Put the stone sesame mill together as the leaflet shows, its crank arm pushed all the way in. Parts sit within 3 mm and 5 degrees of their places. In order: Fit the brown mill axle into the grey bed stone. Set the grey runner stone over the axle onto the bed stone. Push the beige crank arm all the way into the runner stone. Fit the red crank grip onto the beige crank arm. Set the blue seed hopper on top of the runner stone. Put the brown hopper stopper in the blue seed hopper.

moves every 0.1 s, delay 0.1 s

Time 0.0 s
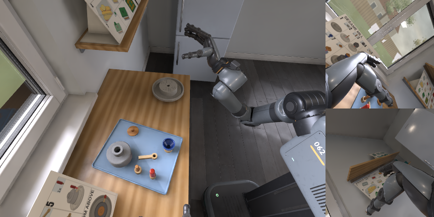C553 R526584392401487511515458590096t517487622i529606624m506607625r482607621e618676372 L505626262477495597597501523096t517513622i529394624m506393625r482393621e612665185

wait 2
Rr501490501
Rr504458495
Rr505437468
Rr503450449
Rr501478455
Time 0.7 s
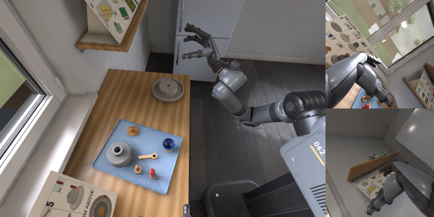C553 R526584392401487511515458589096t517487622i529606624m506607625r487550602e618676372 L505626262477495597597501523096t517513622i529394624m506393625r482393621e612665185

hold
Rr500500492
hold
R500498500 L500498500
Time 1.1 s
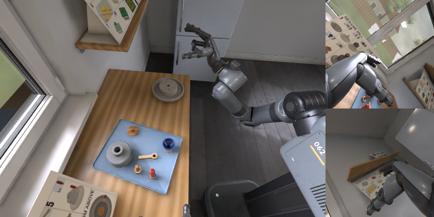C553 R526584392401487511515458589096t517487622i529606624m506607625r487540567e618676372 L505626262477495597597501523096t517513622i529394624m506393625r482393621e612665185

R500492500e500492500 L500492500e500492500
R500485500e501484500 L500485500e500485501
R501478500e500479500 L501478500e500479500
R501474500e495477502 L501474500e498476497
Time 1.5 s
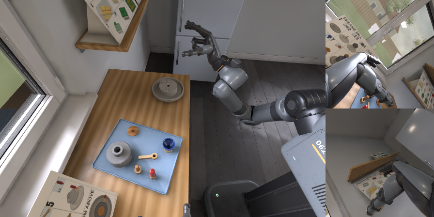C553 R526580392401488511515458589096t517487622i529606624m506607625r487540567e618670372 L505621262477495597597501523096t517513622i529394624m506393625r482393621e611659185

R500474500e495477502 L500474500e498476497
R500478500e499479501 L500478500e499478499
R500481500e501480500 L500481500e500480500
R501480500e501480499 L500480500e500480501
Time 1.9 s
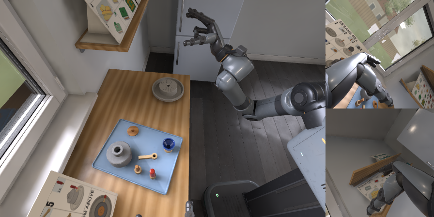C553 R526569392401488511515458589096t517487622i529606624m506607625r487540567e617661373 L505611262477495597597501523096t517513622i529394624m506393625r482393621e611649184

R500479500e500479499 L500479500e500479501
R500478500e499478500 L500478500e500478500
R500479500e500479500 L500479500e500479500
R500479500e501479500 L500480500e501480500
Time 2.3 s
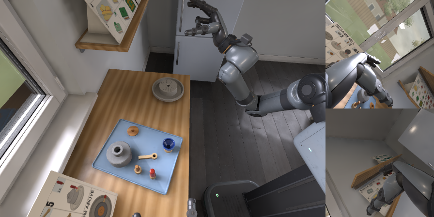C553 R526560392401488511515458590096t517487622i529606624m506607625r487540567e617652373 L505602262477495597597501523096t517513622i529394624m506393625r482393621e611640184

R500484500e505481498 L501484500e502482502
R500490500e507486497 L501490500e503488503
hold
R500500500
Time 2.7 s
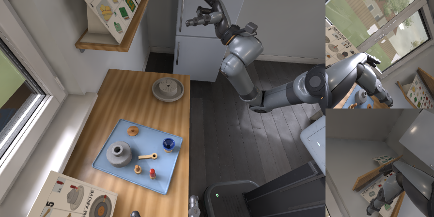C553 R526554392401487511515458589096t517487622i529606624m506607625r487540567e619646372 L505596262477495597597501523096t517513622i529394624m506393625r482393621e612635185

L499500500
hold
hold
R498508494500499498500t500505501i500496501m500495500
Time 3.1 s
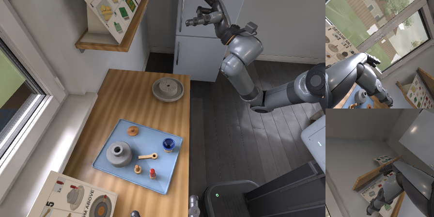C553 R526555392401488511515458590096t517487622i529606624m506607625r487540567e619646372 L505596262477495597597501523096t517513622i529394624m506393625r482393621e612635185

R494518487500497497500t500510502i499490501m500489500
R490528481500496495500t500514502i499489501m500488500
R487536476501494492500t500512501i499488500m500488500e520505493
R486539474501493490500t500507500i499489500m500488500e521502497
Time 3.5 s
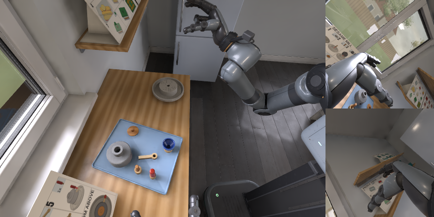C553 R523564386400494506508457590081t517498624i528595625m506595625r487540567e624648368 L505596262477495597597501523096t517513622i529394624m506393625r482393621e612635185

R486540475501492489500i499489500m500488500e519501498
R486540475500492489500t500503498i499489500m500488500e516500500
R485540474500491488500t500509500i499489500m500488500e513498503
R485539474501491488500t500511500i499488500m500488500e510497505
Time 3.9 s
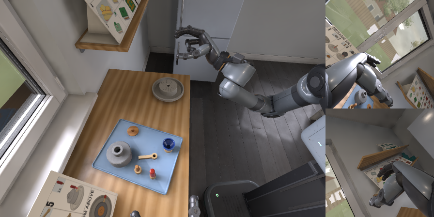C553 R516582375401509495491457590059t517505624i527580625m506580625r487540567e631649367 L505596262477495597597501523096t517513622i529394624m506393625r482393621e612635185

R485539474501490487500t500511500i499495500m500495500e507497506
R485539474501490487500t500510500i499494500m500495500e503496508
R485540474501490486500t500510500e499496510
R485540475501490486500t500502499i500496499m500496499e496496510
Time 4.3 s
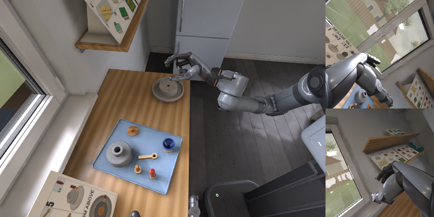C553 R509600363406528482471460587036t517518624i526571625m506571625r487540567e633647370 L505596262477495597597501523096t517513622i529394624m506393625r482393621e612635185

R485539474501490486500t501512497i499492498m500492498r500500498e492495511
R484539474500490486500t500503500i500500499m500499500r500501500e489495510
R484539474500490486500t500507500i500498500m500498500r500500499e486496509
R485539474501489486500t499497501i500504501m500503501r500500501e484496508
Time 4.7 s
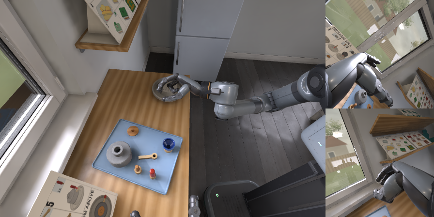C553 R502618352417546469451468581023t517526623i525566624m506566624r487540566e628646374 L505596262477495597597501523096t517513622i529394624m506393625r482393621e612635185

R485539474501490486500t499498501e482496507
R484539474501490487500e480496505
R484540473501490487500m500501500e478497502
R484540473501491488500e477497500
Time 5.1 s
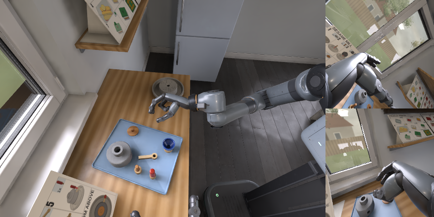C553 R496636340434562458434479572027t517525624i525568624m506568624r487540567e620644376 L505596262477495597597501523096t517513622i529394624m506393625r482393621e612635185

R484539473500492488500
R484540473500492489500
R485539473500492490500
R486538474501493491500
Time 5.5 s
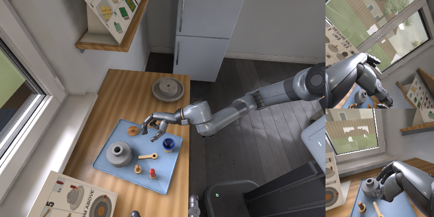C553 R489654329451572451423491564027t516524624i525569624m506568624r487540567e610644373 L505596262477495597597501523096t517513622i529394624m506393625r482393621e612635185

R487534477501494492500e479499490
R490527482500496494500e484499492
R493519487500498497500e489500493
R497509494500499499500e495500496
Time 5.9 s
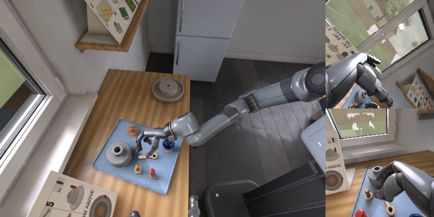C553 R484667320463577448418499557027t516524624i525569624m506568624r487540567e603644370 L505596262477495597597501523096t517513622i529394624m506393625r482393621e612635185

R499502499
hold
hold
R497506493
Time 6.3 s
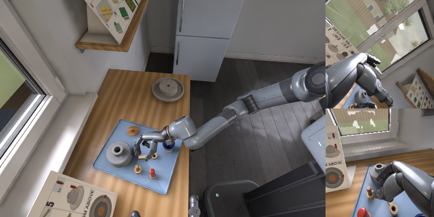C553 R483669319463577447418500557027t516524624i525569624m506568624r487540567e602644369 L505596262477495597597501523096t517513622i529394624m506393625r482393621e612635185

R493514486501500499500
R490519483
R490519484
R492518487
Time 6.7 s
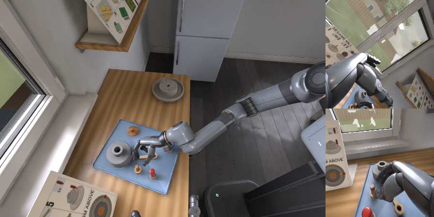C553 R480675314464578448418500557027t516525624i525569624m506568624r487540567e598645363 L505596262477495597597501523096t517513622i529394624m506393625r482393621e612635185

R495513490
R498507495
hold
hold
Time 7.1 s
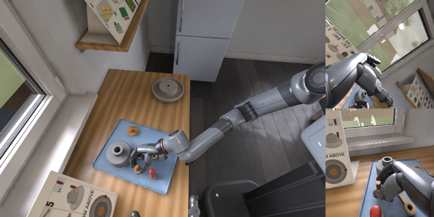C553 R478680310464577448418500557027t516525624i525569624m506568624r487540567e597646360 L505596262477495597597501523096t517513622i529394624m506393625r482393621e612635185

Rt500505499i500498500m500498500
Rt500507499i500496500m500495500
Rt500506500i500496500
Rt500504500i500496500m500495500
Rt500503500i500496500m500495500
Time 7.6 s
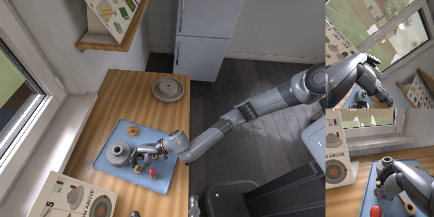C553 R477680310464577448418500557016t517531624i525564624m506563624r487540567e597646360 L505596262477495597597501523096t517513622i529394624m506393625r482393621e612635185

Rt500504500i500496500m500495500
Rt500504500i500495500m500495500
Rt500499500i500495500m500500499
Rt501506498i500498499m500498499
